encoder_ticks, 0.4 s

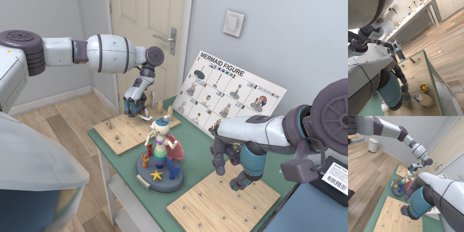R joints 148 56 -86 129 116 -62 -5, 517 -60 273, 0 0 -100, 18 98 0, 7, tips 21 39 153, 24 78 155, 9 54 93. L joints 134 63 -107 83 127 -108 -142, 650 457 42, -1 -17 -99, 94 33 -7, 0, tips 24 -46 132, 27 -71 135, 9 -54 81. Torso joints 290. Camera 239 -167 609, 57 56 -60, 74 -67 8
3730,2683,1065,3511,3373,1340,1993,7,21,39,153,24,78,155,9,54,93,3576,2763,827,2993,3493,816,437,0,24,-46,132,27,-71,135,9,-54,81,290

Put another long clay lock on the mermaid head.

3730,2682,1064,3511,3372,1340,1994,6,22,39,153,24,78,155,9,54,92,3583,2830,821,3064,3538,902,566,0,24,-47,131,27,-68,134,9,-54,81,291
